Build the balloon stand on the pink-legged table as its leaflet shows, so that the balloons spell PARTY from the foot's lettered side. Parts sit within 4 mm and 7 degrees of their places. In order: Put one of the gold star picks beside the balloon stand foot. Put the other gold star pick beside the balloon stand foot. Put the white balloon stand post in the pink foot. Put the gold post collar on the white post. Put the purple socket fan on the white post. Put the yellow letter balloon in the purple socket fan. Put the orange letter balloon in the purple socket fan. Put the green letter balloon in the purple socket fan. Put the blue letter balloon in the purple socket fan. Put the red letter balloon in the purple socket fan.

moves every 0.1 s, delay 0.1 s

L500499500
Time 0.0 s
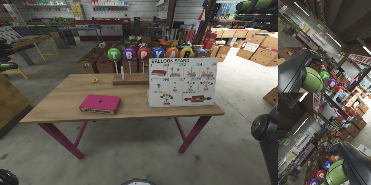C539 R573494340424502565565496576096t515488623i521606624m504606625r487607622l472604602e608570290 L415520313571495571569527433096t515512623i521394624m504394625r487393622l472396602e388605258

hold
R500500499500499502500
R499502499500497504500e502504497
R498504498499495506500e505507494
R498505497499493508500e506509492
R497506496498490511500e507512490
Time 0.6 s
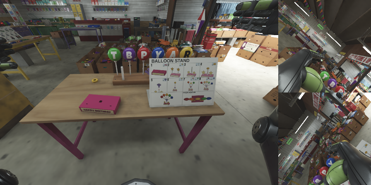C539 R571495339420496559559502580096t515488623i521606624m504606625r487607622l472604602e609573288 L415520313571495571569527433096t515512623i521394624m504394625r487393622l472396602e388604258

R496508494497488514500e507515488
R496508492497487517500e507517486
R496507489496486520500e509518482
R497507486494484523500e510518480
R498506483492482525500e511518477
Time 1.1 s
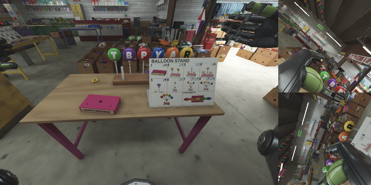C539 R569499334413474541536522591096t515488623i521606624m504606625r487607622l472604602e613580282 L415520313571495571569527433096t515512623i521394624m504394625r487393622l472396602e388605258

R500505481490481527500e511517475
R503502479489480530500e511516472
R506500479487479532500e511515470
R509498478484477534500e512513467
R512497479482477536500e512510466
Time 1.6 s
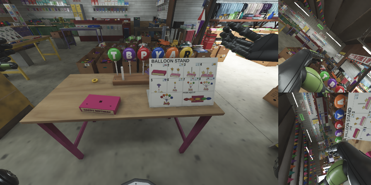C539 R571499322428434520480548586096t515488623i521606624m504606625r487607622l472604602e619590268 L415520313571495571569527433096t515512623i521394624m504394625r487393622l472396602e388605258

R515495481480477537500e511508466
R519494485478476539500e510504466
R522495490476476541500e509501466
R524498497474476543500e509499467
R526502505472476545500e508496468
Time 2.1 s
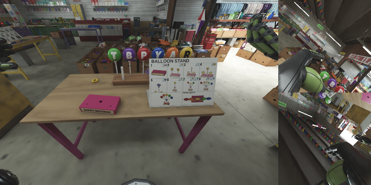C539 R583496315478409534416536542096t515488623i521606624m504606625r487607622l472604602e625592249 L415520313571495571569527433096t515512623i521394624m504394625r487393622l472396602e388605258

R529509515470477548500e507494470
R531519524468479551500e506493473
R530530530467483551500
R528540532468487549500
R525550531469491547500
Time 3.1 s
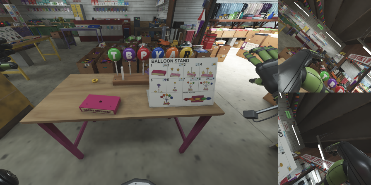C538 R611543341532524592462415536096t515488623i521606624m504606625r487607622l472604602e631583225 L415520313571495571569527433096t515512623i521394624m504394625r487393622l472396602e388605258

R506556501478506527500e503490493
R504550497480507523500e503490495
R503543495483507519500e502492497
R502536494486506516500e502493496
R501529494489505512500e501494498
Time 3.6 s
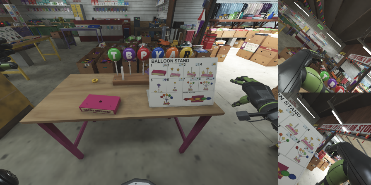C538 R614574339518570569509428569096t515488623i521606624m504606625r487607622l472604602e632579221 L415520313571495571569527433096t515512623i521394624m504394625r487393622l472396602e388605258

R500520495492504508500e501496498
R499512496495503505500e501497499
R500505499
hold
R500499501
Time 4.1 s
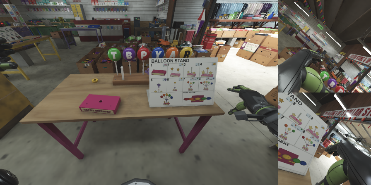C538 R614581337515576563518435574096t515488623i521606624m504606625r487607622l472604602e633577220 L415519313571495571569527433096t515512623i521394624m504394625r487393622l472396602e388605258

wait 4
Ri499500500m500490500r500497501
Ri497500500m500466493r500476499l501488505
Ri495500500m501445471r501442481l505457504
Ri495500500m502449457r502439455l507437481
Rm502471460r503460449l506449455
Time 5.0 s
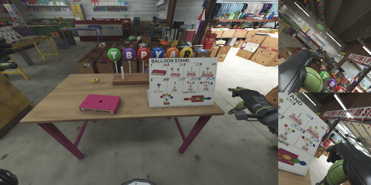C538 R614580337515576563518435574080t515488623i517605624m505561609r487565614l475577609e633577220 L415519313571495571569527433096t515512623i521394624m504394625r487393622l472396602e388605258

Rm501491478l502476457
Rm501497491r501499487l500498476
Rm500500495l501500494
Rm500500496r500500496l501500496
hold
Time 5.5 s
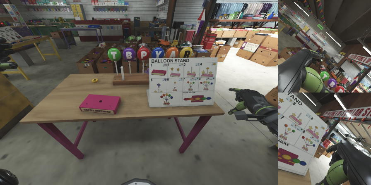C538 R614580337515576563518435574072t515488623i515605624m506543576r490540570l479539563e633577220 L415519313571495571569527433096t515512623i521394624m504394625r487393622l472396602e388605258

Rr500500498
Rr500500499e497509502
Re494520503
Re492525505
Re491526506
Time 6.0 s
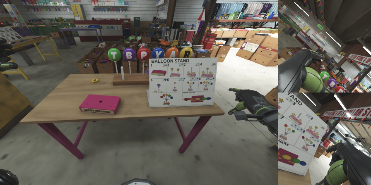C538 R614581337515576563518435574072t515488623i515605624m506544574r490540566l479539560e631581221 L415520313571495571569527433096t515512623i521394624m504394625r487393622l472396602e388605258

Re489527507
Re491519506
hold
hold
hold
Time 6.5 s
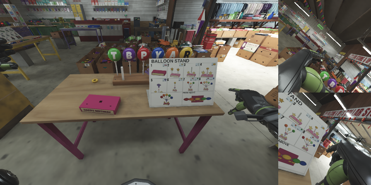C538 R614581337515576563518435574072t515488623i515605624m506544574r490540566l479539560e627592224 L415520313571495571569527433096t515512623i521394624m504394625r487393622l472396602e388605258

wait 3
R500496500e500497501 L500496500e500496500
R500491500e500492501 L500491500e500491500
R500486501e500487501 L500486501e500487500
R500482501e500482501 L500483501e500483500
R500478501e501479501 L500478501e498478500
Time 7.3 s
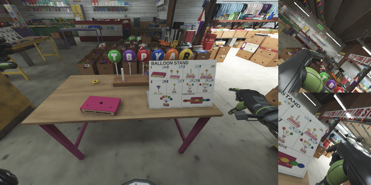C539 R614580337515576563518435574072t515488623i515605624m506544574r490540566l479539560e627592224 L415519313571495571569527433096t515512623i521394624m504394625r487393622l472396602e388604258

R500475500e502476502 L500474501e496474501
R500476500e501478501 L500476501e498477501
R500479501e500479501 L500479500e500479500
R500479501e500479501 L500479500e500480499
R500479500e500479500 L500479501e500480500
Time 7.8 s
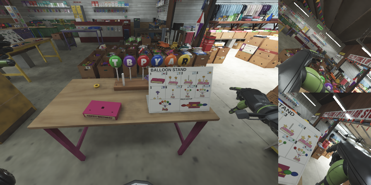C539 R614579337515576563518435574072t515488623i515605624m506544574r490540566l479539560e628592224 L415518312571495571569527433096t515512623i521394624m504394625r487393622l472396602e387604259

R500480500e500480500 L500480501e501481500
R500480501e500480500 L500480501e501481500
R500479501e500480501 L500479500e500479500
R500479500e500480500 L500479500e500480500
R500481500e500481500 L500481500e501482500
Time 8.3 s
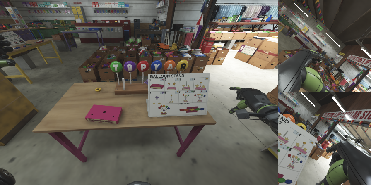C539 R614579337515576563518435574072t515488623i515605624m506544574r490540566l479539560e628592224 L415518313571495571569527433096t515512623i521394624m504394625r487393622l472396602e387604259

R499481500e500481500 L500481500e501482500
R500480500e500480501 L500480501e500480500
R500480500e500481500 L500480501e500480500
R500480500e500480501 L500479500e500480500
R500480500e500480501 L500479500e500480500
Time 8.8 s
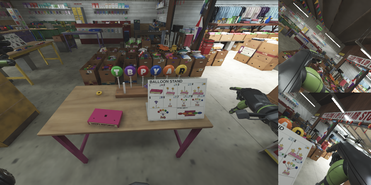C539 R614579337515576563518435574072t515488623i515605624m506544574r490540566l479539560e628592224 L415518313571495571569527433096t515512623i521394624m504394625r487393622l472396602e387604259

R500479500e500480501 L500480500e500480500
R500480500e500480501 L500481500e501481500
R500481500e500481500 L500482500e502482499
R500481500e500481500 L500480500e501481499
R500479500e500480501 L500479500e500479500
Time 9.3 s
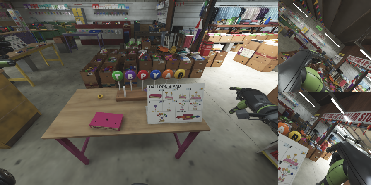C539 R614579337515576563518435574072t515488623i515605624m506544574r490540566l479539560e628592224 L415518313571495571569527433096t515512623i521394624m504394625r487393622l472396602e387604258

R500480500e500480500 L500480500e501481500
R500483500e499482499 L499483500e503484500
R500487500e498485499 L500486500e506488499
R500491500e498490499 L500491500e504492499
Re499496500
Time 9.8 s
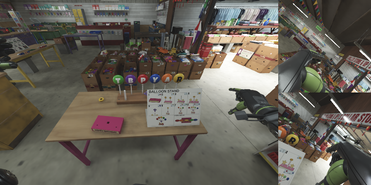C539 R614581337515576563518435574072t515488623i515605624m506544574r490540566l479539560e627593224 L415520313571495571569527433096t515512623i521394624m504394625r487393622l472396602e388605258

hold
hold
hold
hold
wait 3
B505501508
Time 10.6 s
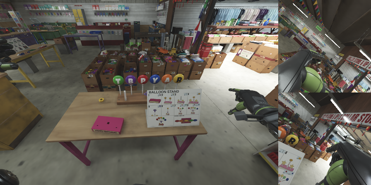C539 R614581337515576563518435574072t515488623i515605624m506544574r490540566l479539560e627592223 L415520313571495571569527433096t515512623i521394624m504394625r487393622l472396602e388605258

B516504522
B527508539
B536511552
B543513562
B547515568
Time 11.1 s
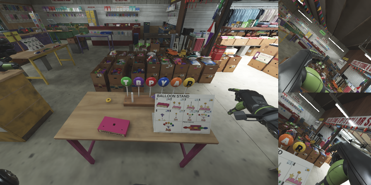C538 R614581338515576563518435574072t515488623i515605624m506544574r490540566l479539560e627592225 L415520313571495571569527433096t515512623i521394624m504394625r487393622l472396602e388605260

B547515568
B543514563
R498498497500500500500 B537511554
B527508540
B517505525
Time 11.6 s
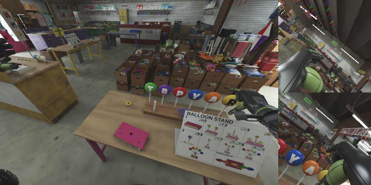C539 R614581336515577562518436575072t515488623i515605624m506544574r490540566l479539560e627592222 L415520312571496571569527433096t515512623i521394624m504394625r487393622l472396602e388605256

hold
R502498496
hold
hold
hold
